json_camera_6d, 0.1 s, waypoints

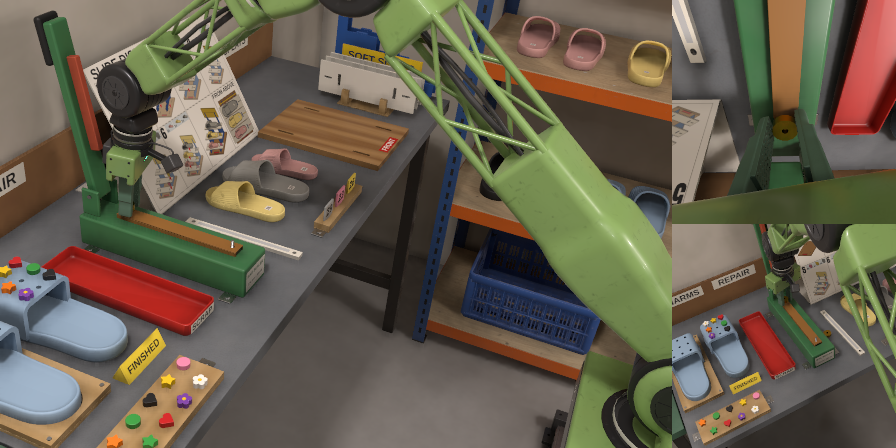R -365 -24 1377, -18 82 54, -14 53 -84, 26. Camera 834, 10 -84 -54
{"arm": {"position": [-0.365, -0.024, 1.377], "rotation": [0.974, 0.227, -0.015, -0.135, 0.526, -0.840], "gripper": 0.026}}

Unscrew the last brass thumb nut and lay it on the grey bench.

{"arm": {"position": [-0.365, -0.024, 1.379], "rotation": [0.964, 0.053, 0.260, 0.189, 0.553, -0.811], "gripper": 0.017}}
